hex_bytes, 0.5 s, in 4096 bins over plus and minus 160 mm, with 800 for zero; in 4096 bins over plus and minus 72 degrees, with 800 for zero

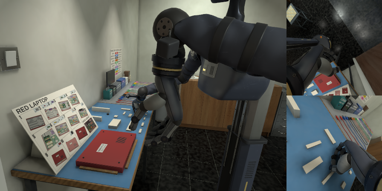R -39 523 1257, 0 100 0, -36 0 93, 10, tips 18 29 106, 18 64 108, 6 44 75, -10 40 66, -22 39 60. L 6 191 346, -63 77 10, -75 -64 13, 31, tips 15 -24 124, 21 -70 125, 4 -69 125, -12 -69 122, -28 -72 110. Base. Camera 522, 1 29 96, 100 -4 0

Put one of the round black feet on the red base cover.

800800800800800800F6580081D8018067A6803800800800800800800800800800800800800800800800ADF800800800800800800800800800800800800800800800800800800
